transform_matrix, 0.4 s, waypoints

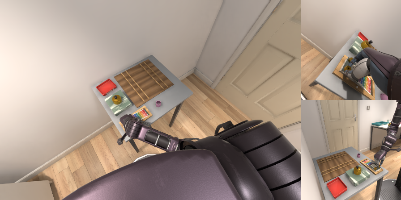R 363 14 828, 0 1 -100, 97 25 0, 5, tips 13 27 104, 13 52 105, 6 37 54, -8 36 49, -19 35 44. Base. Head -22 61. Camera 111 -26 1507, 46 -18 -87, -37 -93 0
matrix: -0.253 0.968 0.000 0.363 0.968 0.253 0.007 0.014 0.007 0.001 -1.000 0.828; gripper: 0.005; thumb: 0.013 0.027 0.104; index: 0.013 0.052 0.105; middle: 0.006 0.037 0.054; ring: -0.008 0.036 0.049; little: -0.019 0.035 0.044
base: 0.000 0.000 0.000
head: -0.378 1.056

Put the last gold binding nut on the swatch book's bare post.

matrix: -0.170 0.985 -0.006 0.362 0.985 0.170 -0.002 0.014 -0.001 -0.006 -1.000 0.827; gripper: 0.012; thumb: 0.012 0.023 0.104; index: 0.013 0.057 0.106; middle: 0.006 0.037 0.055; ring: -0.008 0.036 0.048; little: -0.018 0.035 0.044
base: 0.000 0.000 -0.001
